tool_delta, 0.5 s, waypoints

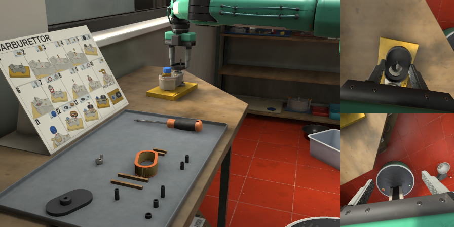R 337 145 1360, 0 100 0, 60 0 80, 110. L 40 300 1389, 0 100 0, 88 0 -47, 54. Base. Camera 404, 0 34 94, 100 -1 0

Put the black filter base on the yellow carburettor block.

R500500500499500500500 L501500512501500501490 B500500500
